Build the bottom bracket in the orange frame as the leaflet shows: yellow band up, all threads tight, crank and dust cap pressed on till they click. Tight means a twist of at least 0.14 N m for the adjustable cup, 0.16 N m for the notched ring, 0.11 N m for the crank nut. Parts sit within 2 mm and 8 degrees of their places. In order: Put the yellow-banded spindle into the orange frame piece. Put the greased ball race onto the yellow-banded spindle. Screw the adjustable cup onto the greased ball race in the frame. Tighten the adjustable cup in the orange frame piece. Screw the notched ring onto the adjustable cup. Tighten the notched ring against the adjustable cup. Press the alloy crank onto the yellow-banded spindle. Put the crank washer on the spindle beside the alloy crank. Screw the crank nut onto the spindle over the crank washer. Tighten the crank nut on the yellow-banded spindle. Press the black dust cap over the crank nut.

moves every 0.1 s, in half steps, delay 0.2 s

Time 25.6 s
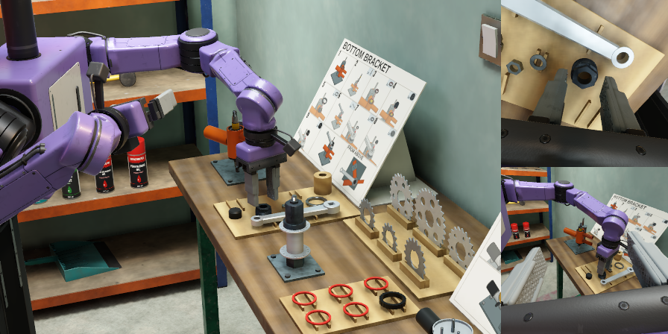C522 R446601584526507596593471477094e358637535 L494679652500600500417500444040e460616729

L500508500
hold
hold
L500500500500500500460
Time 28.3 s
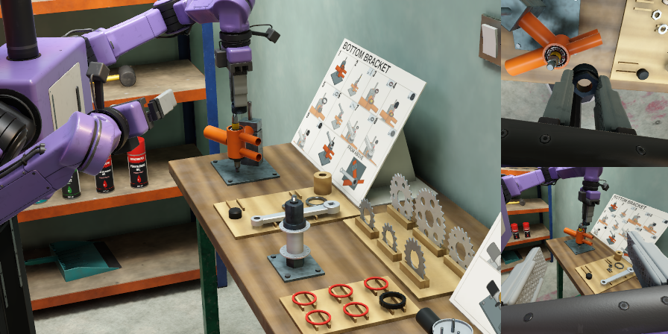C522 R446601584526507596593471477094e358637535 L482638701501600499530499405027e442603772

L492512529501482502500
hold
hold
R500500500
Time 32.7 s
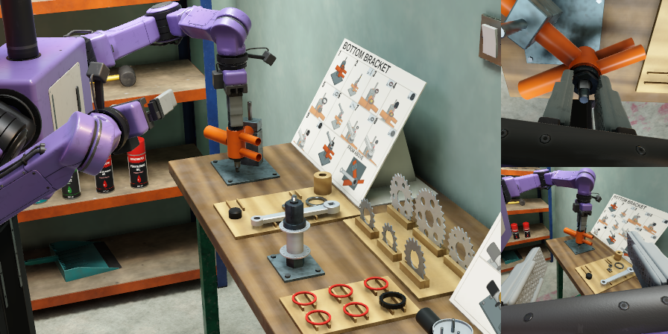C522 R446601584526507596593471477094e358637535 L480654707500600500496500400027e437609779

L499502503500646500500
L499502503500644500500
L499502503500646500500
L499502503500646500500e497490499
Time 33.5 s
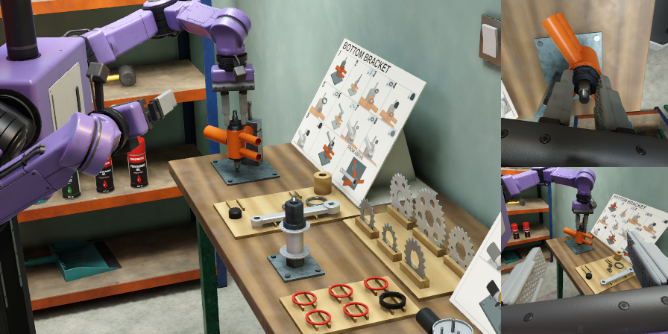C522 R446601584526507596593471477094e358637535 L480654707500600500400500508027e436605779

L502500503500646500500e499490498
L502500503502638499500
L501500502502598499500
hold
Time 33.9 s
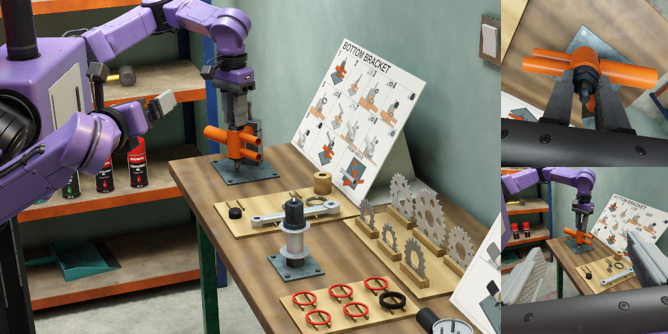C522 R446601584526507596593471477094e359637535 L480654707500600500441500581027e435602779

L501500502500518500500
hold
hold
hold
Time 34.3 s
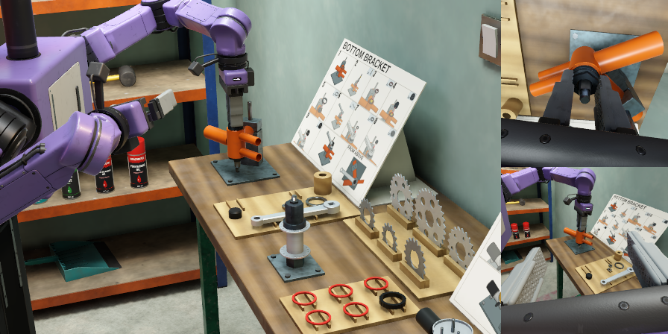C522 R446601584526507596593471477094e358637535 L480654707500600500480500598027e435602779

L501502502500500500511
hold
hold
L501500502
L500498500500474500500
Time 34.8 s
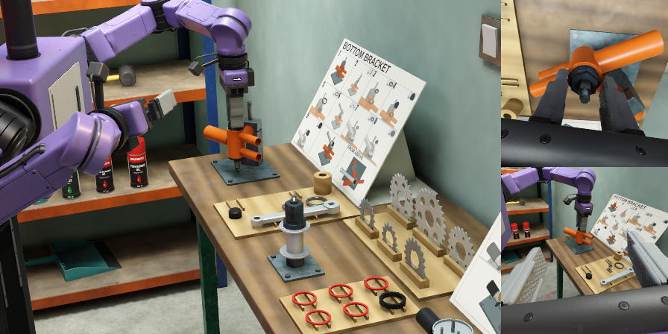C522 R446601584526507596593471477094e358637535 L480654708500600500480500598038e435602779

L500498500500430500500
L500500500500390500500
L500500500500368500500e503512501
L500500500500360500500
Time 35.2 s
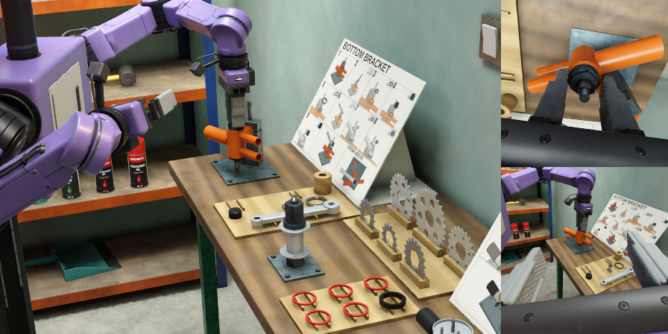C522 R446601584526507596593471477094e358637535 L480654708500600500459500591038e435602779

L500500500500358500500
L500500500500358500500e504516500
L498500501500358500500
L500500500500358500500
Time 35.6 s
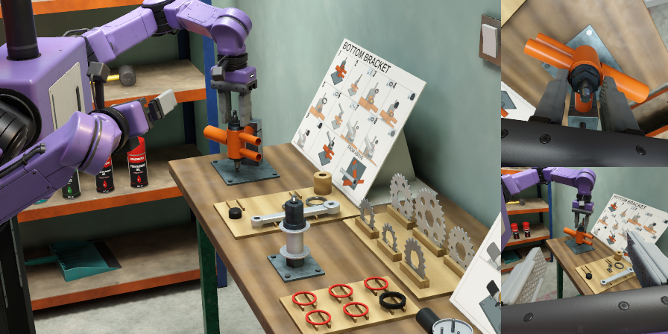C522 R446601584526507596593471477094e358637535 L480654708500600500409500542038e436604779

L498500501500358500500
L500500500500358500500
L500498500500358500500e504518500
L500498500500358500500
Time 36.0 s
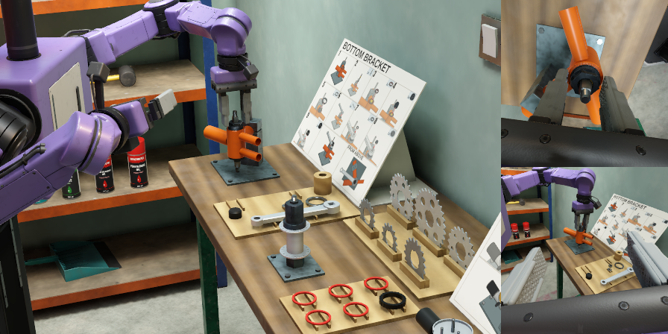C522 R446601584526507596593471477094e359637535 L480654708500600500408500461038e436606779

L500500500500358500500
L500500500500358500500
L500500500500358500500
L500500500500358500500
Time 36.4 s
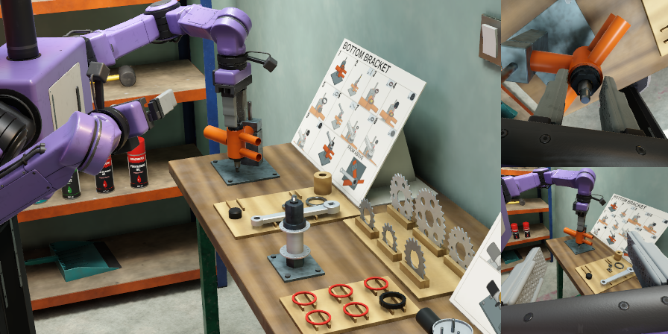C522 R446601584526507596593471477094e358637535 L480654708500600500478500402038e437609779

L498500501500358500500e505518497
L500500500500358500500
L500500500500358500500
L500500500500384500500
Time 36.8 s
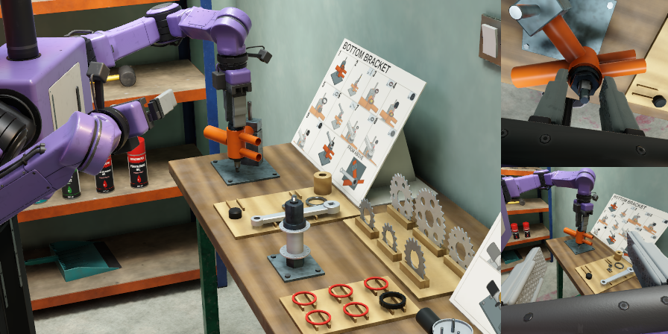C522 R446601584526507596593471477094e358637535 L480654708500600500549500413038e437611779

L500500500501428502500
L500500500500468500462
hold
L500500500500500500500
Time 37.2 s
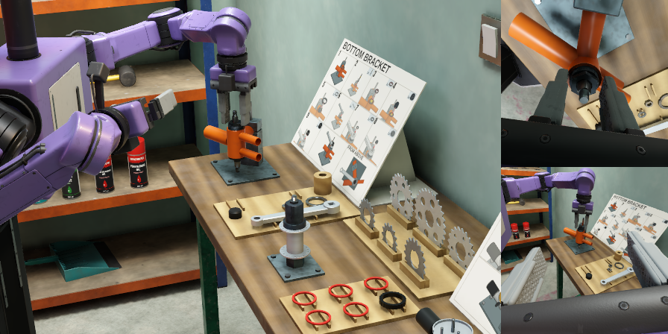C522 R446601584526507596593471477094e359637535 L480654708500600500594500466037e438614779

hold
L500500500500526500500
L500500500500572500500
L500500500500614500500e498492501
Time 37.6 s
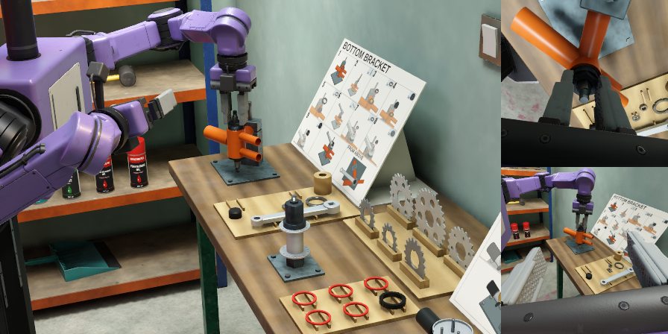C522 R446601584526507596593471477094e359637535 L480654708500600500595500468027e438614779

L500500500500638500500
L500500500500646500500
L498500501500648500500
L498500501500648500500
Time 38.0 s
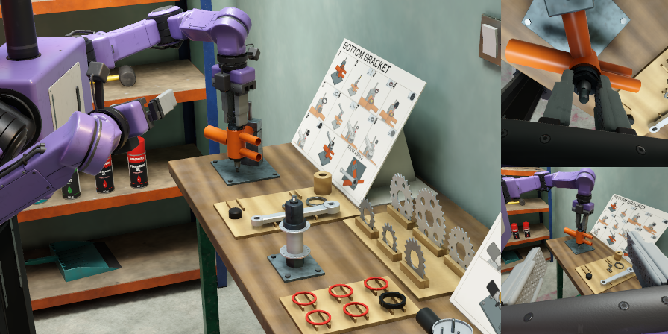C522 R446601584526507596593471477094e358637535 L480654708500600500556500417027e437611779

L498500501500648500500
L498500501500648500500
L499500503500648500500e499490498
L499500503500648500500
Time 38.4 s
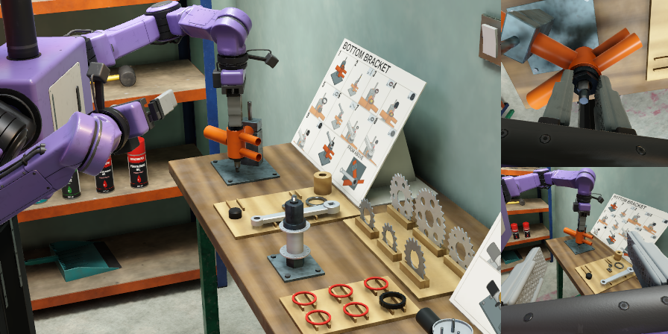C522 R447601584526507596593471477094e358637535 L480654707500600500484500401027e437609779

L499500503500648500500
L499500503500648500500
L500500504500648500500
L500500504500646500500
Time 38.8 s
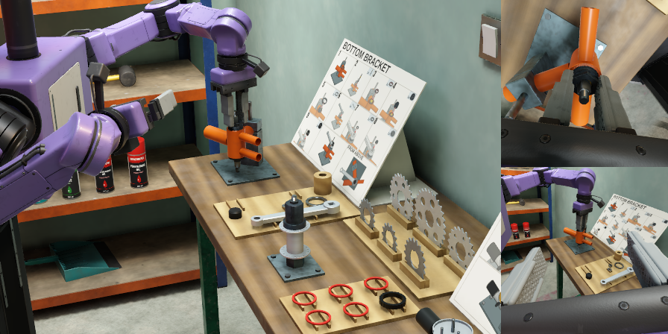C522 R446601584526507596593471477094e358637535 L480654707500600500409500459027e436606779

L500500504500646500500e497490499
L500500504500648500500
L502500503500648500500
L502500503500648500500
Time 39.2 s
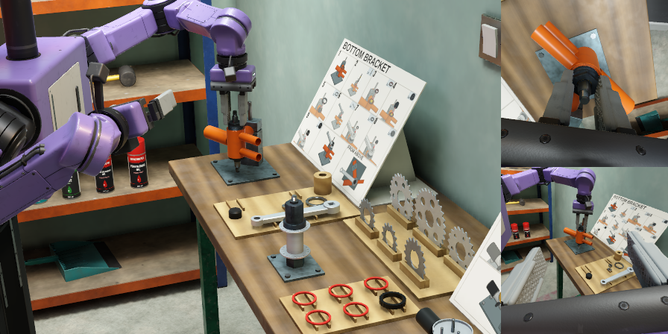C522 R446601584526507596593471477094e358637535 L480654707500600500410500543027e436604779

L502500503500648500500
L502500503500622500500
L502500503500576500500
hold
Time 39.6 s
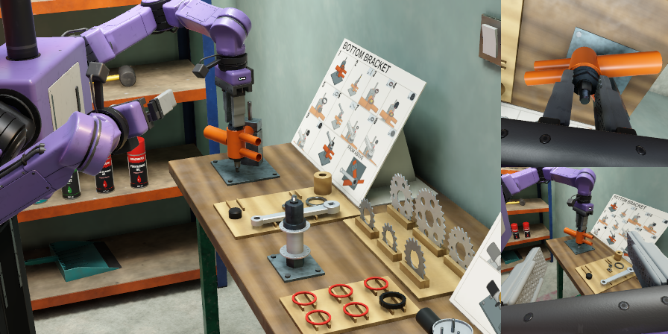C522 R446601584526507596593471477094e358637535 L480654707500600500474500597027e435601778

hold
hold
hold
L504500502500500500511
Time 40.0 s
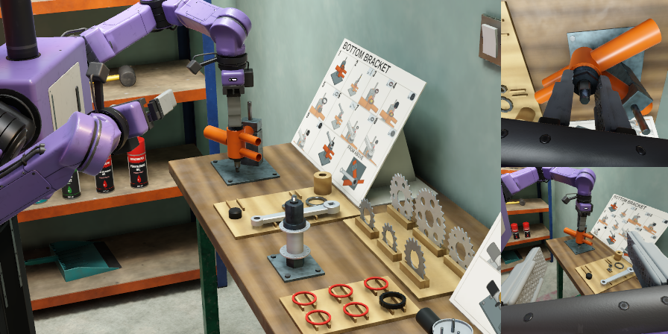C522 R446601584526507596593471477094e358637535 L480654707500600500497500600027e435600778

hold
hold
hold
L499500498500490500500
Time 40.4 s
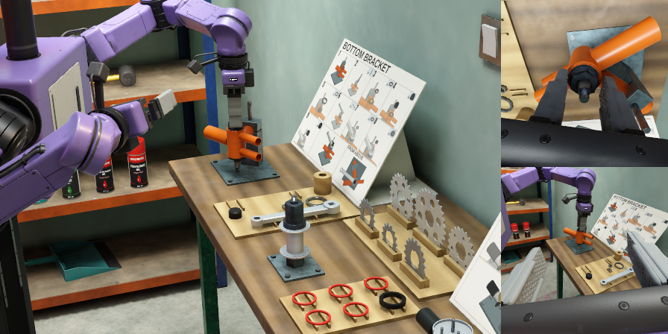C522 R447601584526507596593471477094e358637535 L480654708500600500498500600038e435600778

L500500500500450500500e500512504
L500500500500404500500
L498500501500370500500
L500500500502358499500
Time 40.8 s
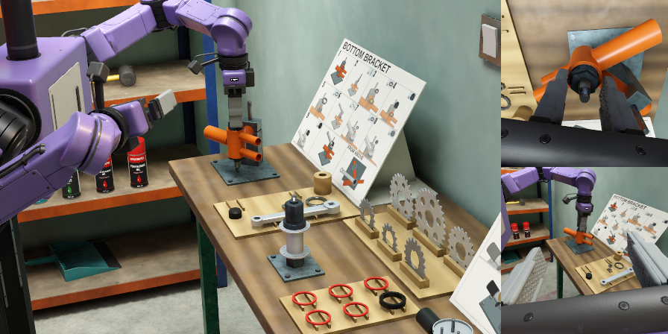C522 R446601584526507596593471477094e358637535 L480654708500600500482500598038e435602778

L500500500500354500500
L500500500500352500500e502516503
L500500500500352500500
L498500501500352500500
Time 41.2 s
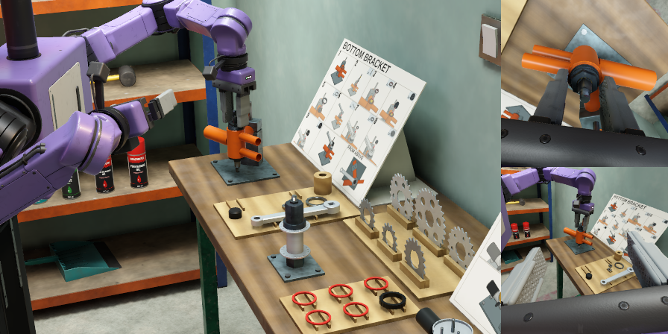C522 R446601584526507596593471477094e358637535 L480654708500600500422500562038e436603778

L500500500502352499500
L500500500500352500500
L500500500500352500500e504520500
L500500500500352500500
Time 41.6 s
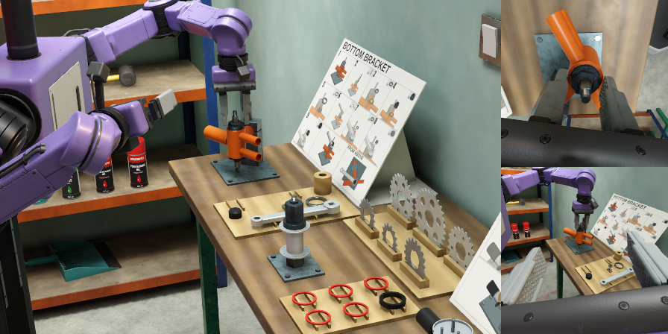C522 R446601584526507596593471477094e358637535 L480654708500600500405500470038e436606779

L500500500500352500500
L500500500502352499500
L498500501502352499500
L500500500500352500500
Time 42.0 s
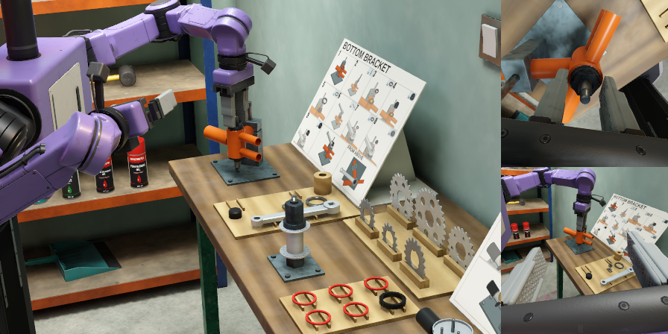C522 R446601584526507596593471477094e358637535 L480654708500600500462500407038e437609779

L500500500500352500500e504522500
L500500500500352500500
L500500500500352500500
L500500500500352500500
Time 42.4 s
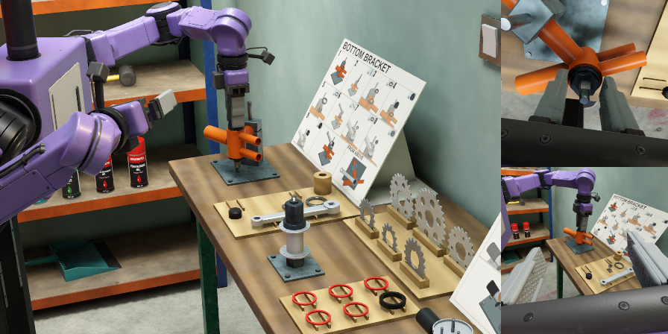C522 R446601584526507596593471477094e358637535 L480654708500600500547500412038e437612779

L500500500500352500500
L500500500500352500500
L500500500500352500500e505522497
L498500501500360500500
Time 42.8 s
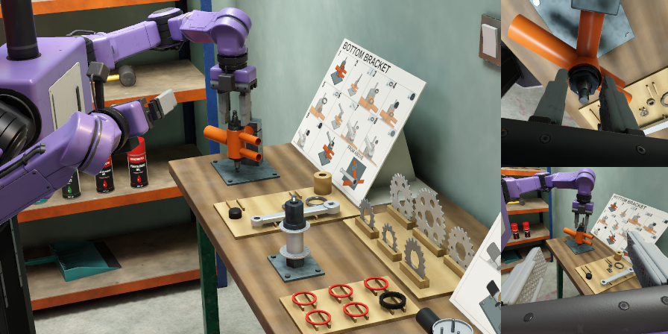C522 R446601584526507596593471477094e358637535 L480654708500600500598500479038e438615779

L500500500500402500500
L500500500500448500462
hold
hold
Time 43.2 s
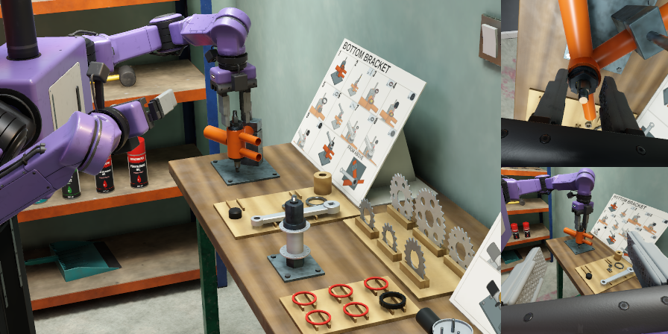C522 R446601584526507596593471477094e358637535 L480654708500600500589500546038e438617778

hold
L503500501500508500500
L503500501500548500500
L503500501500596500500
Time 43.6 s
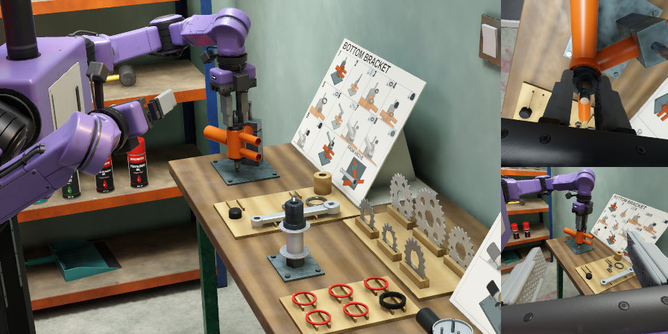C522 R446601584526507596593471477094e358637535 L480654708500600500585500553027e438618778

L501500502500630500500
L501500502500644500500
L500500500500648500500e497484502
L500500500500650500500
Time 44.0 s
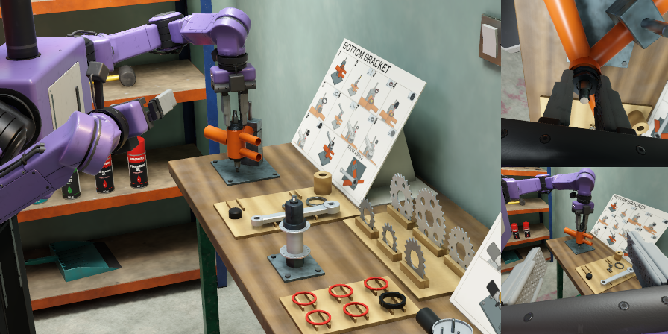C522 R446601584526507596593471477094e358637535 L480654708500600500600500502027e438614779

L500500500500648500500
L500500500500648500500
L500500500500648500500
L500500500500648500500
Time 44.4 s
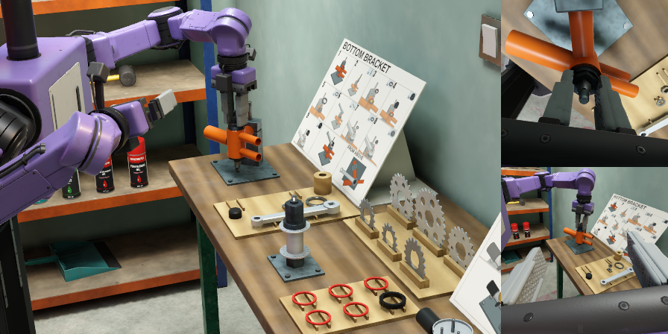C522 R446601584526507596593471477094e358637535 L480654708500600500573500432027e437612779

L498500501500648500500e495486503
L499500503500648500500
L499500503500648500500
L499500503500648500500
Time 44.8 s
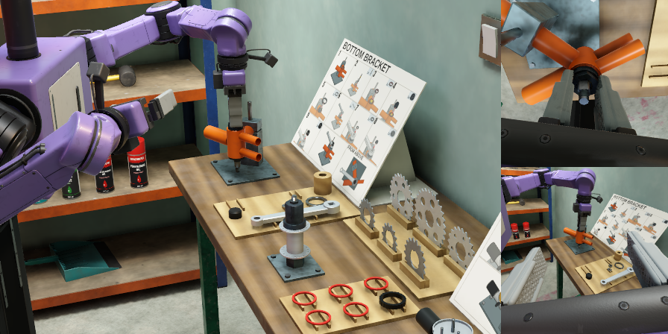C522 R446601584526507596593471477094e358637535 L480654707500600500495500400027e437609779

L499500503500648500500e497488499
L499500503500648500500
L499500503500648500500
L500500504500648500500
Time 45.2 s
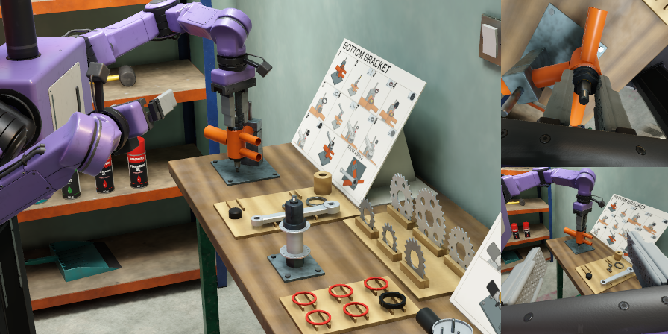C522 R446601584526507596593471477094e358637535 L480654707500600500414500449027e436606779

L500500504500648500500
L500500504500648500500e497490499
L502500503500648500500
L502500503500648500500
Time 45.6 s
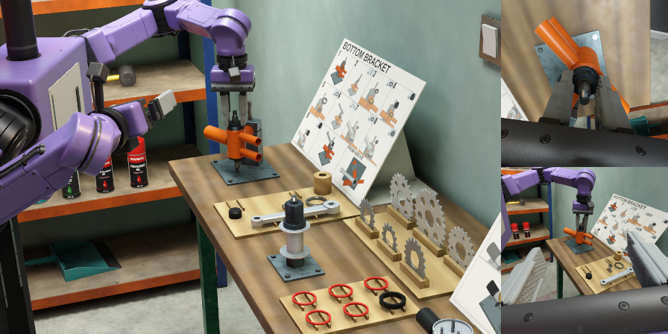C522 R446601584526507596593471477094e358637535 L480654707500600500406500533027e435603779

L502502503500648500500
L502502503500640500500
L502500503500600500500
hold
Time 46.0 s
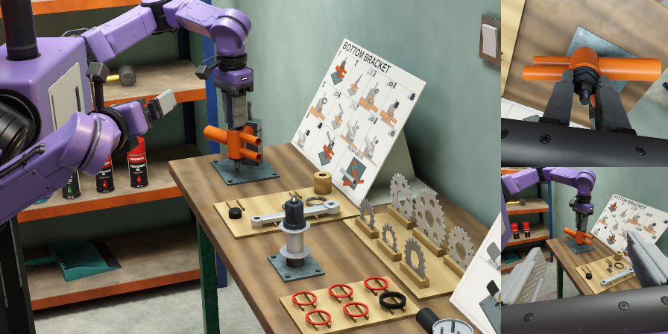C522 R446601584526507596593471477094e358637535 L480654707500600500455500589027e435602779

hold
L502500503500504500500
hold
hold
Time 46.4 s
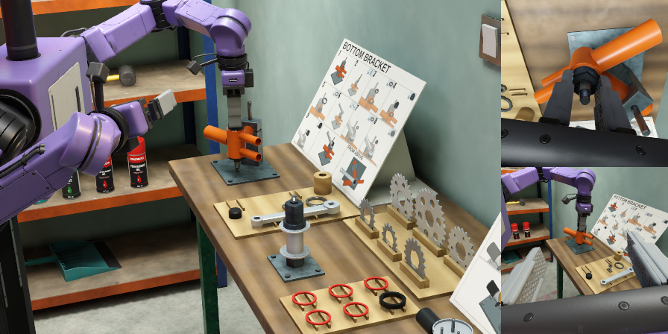C522 R446601584526507596593471477094e358637535 L480654707500600500497500600027e435601778

L502500503500500500511
hold
hold
L500500500
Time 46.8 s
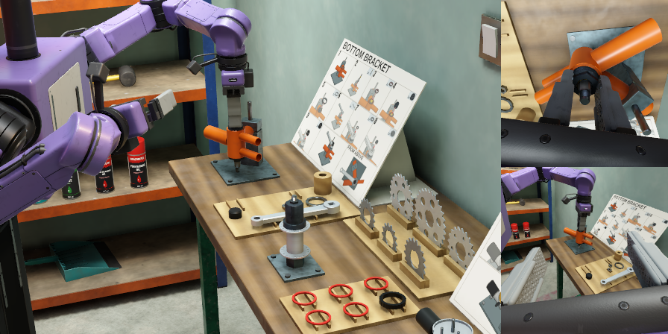C522 R446601584526507596593471477094e358637535 L480654707500600500497500600038e435601778

L499500498500472500500
L499500498500426500500e504512500
L500500500500384500500
L500500500500362500500
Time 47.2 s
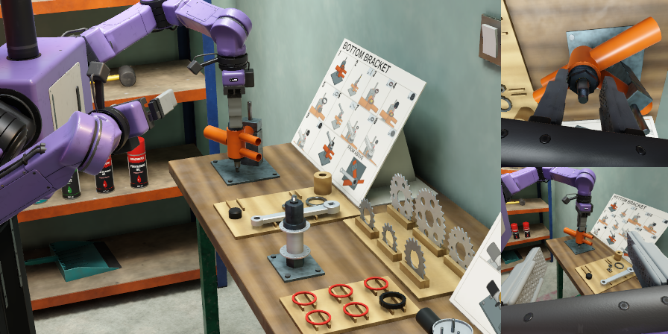C522 R446601584526507596593471477094e359637535 L480655708500600500494500600038e435601779

L500500500500356500500
L500500500500354500500
L500500500500352500500e502518503
L500500500500352500500
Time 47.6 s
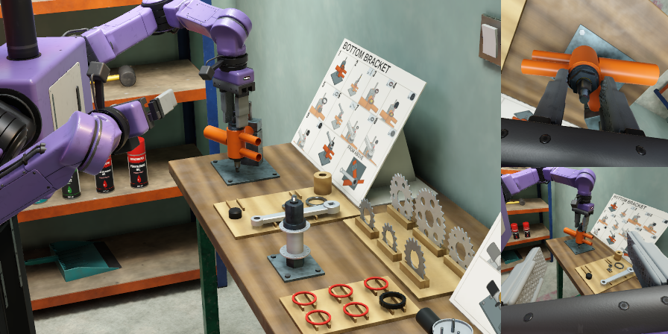C522 R446601584526507596593471477094e358637535 L480655708500600500429500570038e435603779

L500500500500352500500
L500500500500352500500
L500500500500352500500
L500500500500352500500e504518500
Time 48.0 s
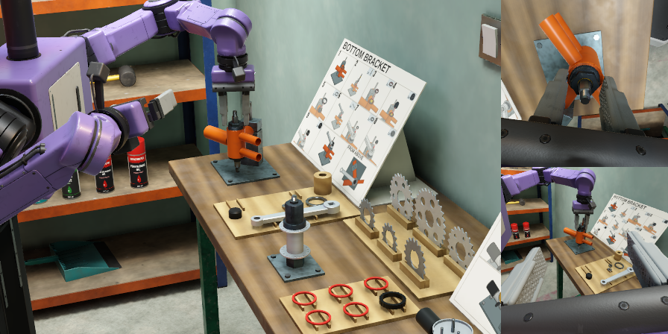C522 R446601584526507596593471477094e358637535 L480655708500600500400500491038e436605779

L500500500502352499500
L500500500500352500500
L500500500500352500500
L500500500500352500500
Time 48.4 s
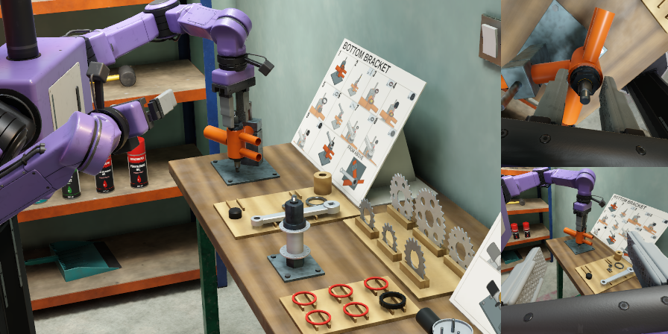C522 R446601584526507596593471477094e358637535 L480654708500600500443500418038e436608779

L498500501500352500500e503518501
L500500500500352500500
L498500501500352500500
L500502500500352500500
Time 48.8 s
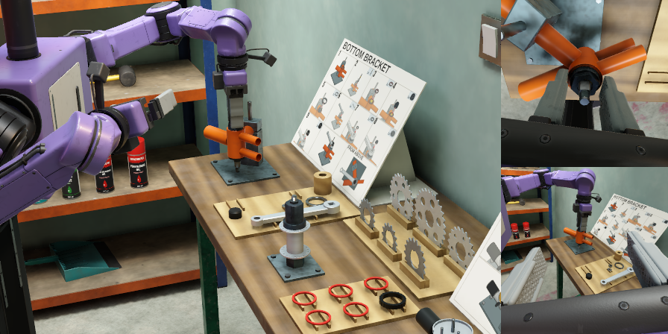C522 R446601584526507596593471477094e358637535 L480654708500600500526500403038e437610779

L500500500500352500500e505520497
L500500500500352500500
L500500500500352500500
L500500500500352500500
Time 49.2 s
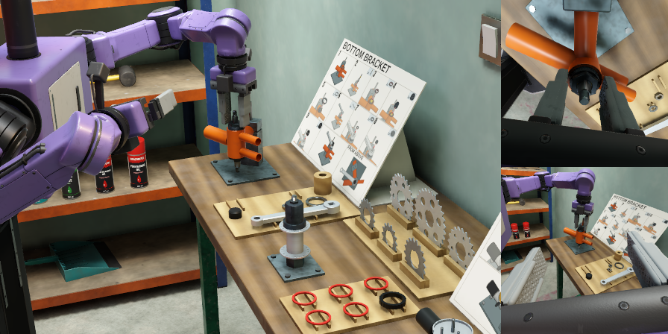C522 R446601584526507596593471477094e358637535 L480655708500600500591500458038e437613779

L500500500500378500500
L500500500500424500500
L500500500500468500462
hold
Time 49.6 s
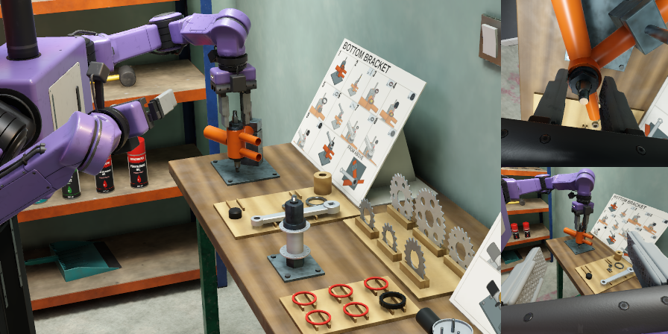C522 R446601584526507596593471477094e358637535 L480654708501600500589499546038e438617778

L501500502500498500500
hold
L501500502500526500500e502506499
L501500502500574500500
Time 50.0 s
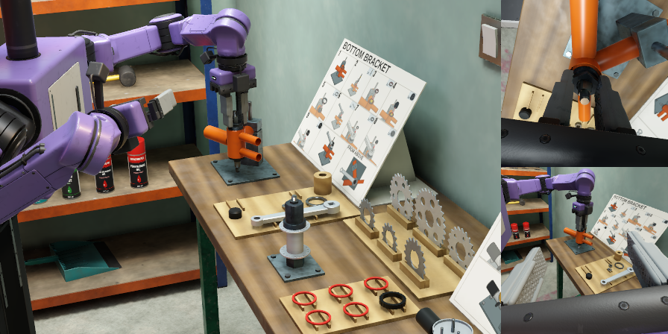C522 R446601584526507596593471477094e358637535 L480655708500600500585500553027e438617778

L501500502500616500500
L501500502500638500500
L501500502500646500500
L501500502500648500500
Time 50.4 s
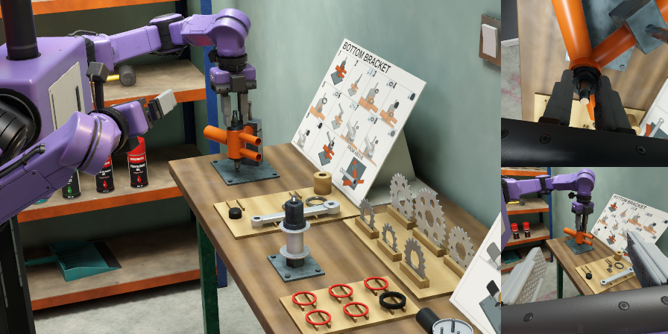C522 R446601584526507596593471477094e358637535 L480655708500600500599500512027e438616779

L500500500500648500500
L500500500500648500500
L500500500500648500500
L501500502500648500500e499488498
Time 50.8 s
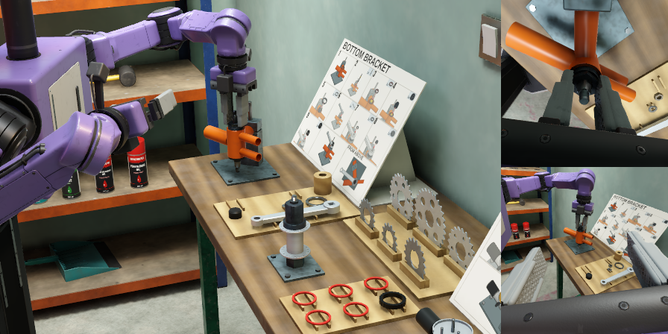C522 R446601584526507596593471477094e358637535 L480655707500600500573500432027e437612779

L499500503500648500500
L499500503500648500500
L499500503500648500500
L499500503500648500500
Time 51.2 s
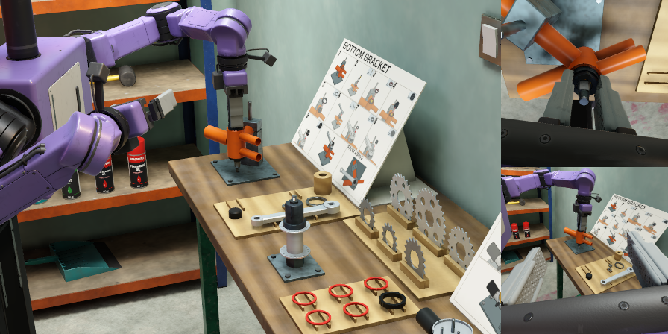C522 R446601584526507596593471477094e358637535 L480655707500600500495500400027e437609779

L499500503500648500500
L499500503500648500500
L499500503500648500500e499490498
L499500503500648500500
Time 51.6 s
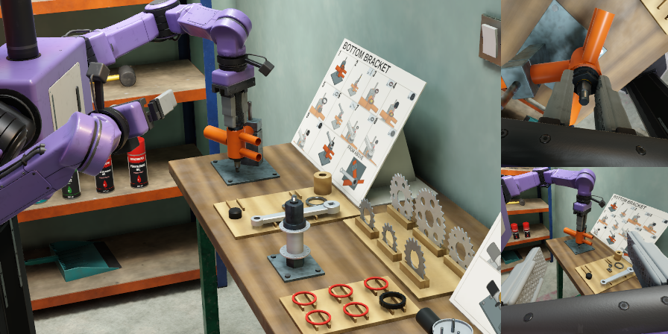C522 R446601584526507596593471477094e358637535 L480655707500600500427500432027e436607779

L500500504500648500500
L500502504500648500500
L502502503500648500500
L502502503500648500500
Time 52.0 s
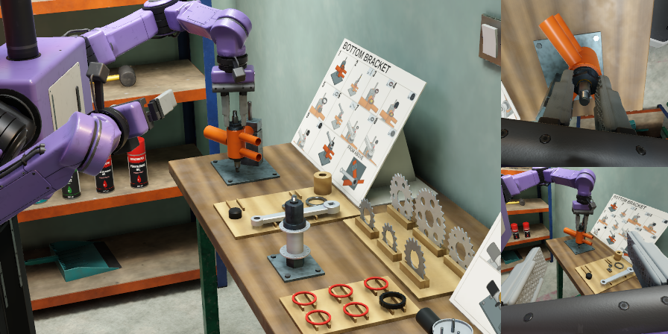C522 R446601584526507596593471477094e358637535 L480655707500600500403500523027e436604779

L502502503500648500500e497490499
L502502503500648500500
L502502503500622500500
L502502503500576500500
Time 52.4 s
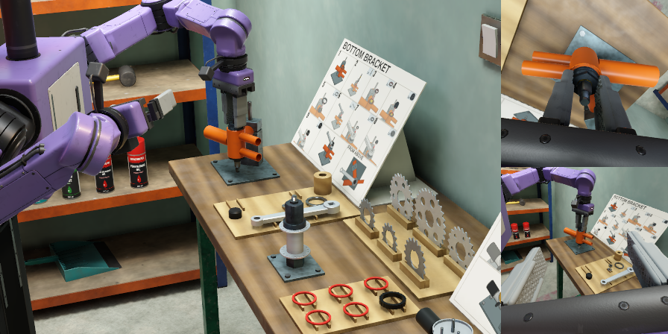C522 R446601584526507596593471477094e358637535 L480655707500600500445500584027e435602779

L502500503500534500500
hold
hold
hold
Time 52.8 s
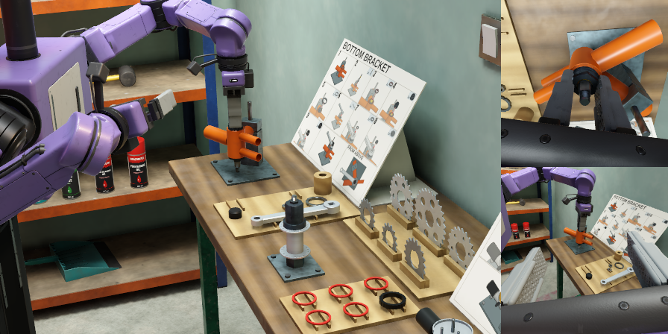C522 R446601584526507596593471477094e358637535 L480655707500600500496500600027e435601778

L502500503500500500511
hold
hold
hold
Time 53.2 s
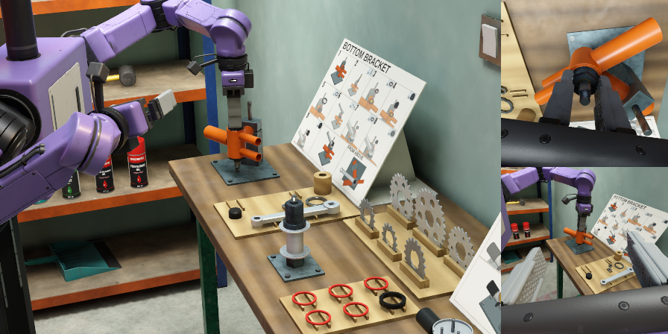C522 R446601584526507596593471477094e358637535 L480655707500600500498500600036e435601778

L499500498500490500500
L499500498500450500500
L499500498500406500500
L500500500500372500500e504516502
